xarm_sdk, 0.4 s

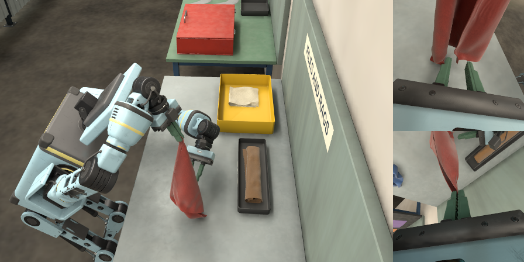R 535 -181 409, 46 -9 -88, 44 89 14, 2. L 563 -111 128, -26 -79 -56, -95 31 1, 28. Base. Camera 704 -1144 1276, -9 75 -65, 100 9 -3
right.set_servo_cartesian([535.1, -181.2, 408.5, 171.1, 26.7, 149.6])
right.set_gripper_position(15)
left.set_servo_cartesian([563.3, -110.8, 127.9, 179.3, -55.9, -107.2])
left.set_gripper_position(219)
base.move(0.0, 0.0, 0.0)

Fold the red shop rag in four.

right.set_servo_cartesian([535.1, -181.2, 408.6, 171.2, 26.7, 149.7])
right.set_gripper_position(10)
left.set_servo_cartesian([558.3, -130.4, 115.1, 179.2, -55.9, -107.1])
base.move(0.0, -0.1, 0.0)
